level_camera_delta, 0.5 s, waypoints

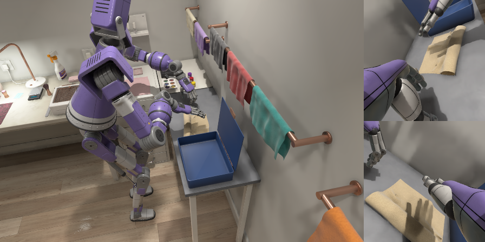R -35 970 1128, 8 100 2, 98 -8 16, 29, tips 56 104 74, 26 143 96, 5 153 102, -17 145 97. L -26 979 1340, 0 100 0, -70 0 71, 59, tips 15 -9 124, 21 -84 125, 4 -84 125, -12 -84 122. Base. Camera 1757, -4 65 76, 100 6 0

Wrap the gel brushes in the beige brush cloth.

R435553504510502446501t500500500i500500500m500500500r500500500 L500500500t500500500i500500500m500500500r500500500 B500500500
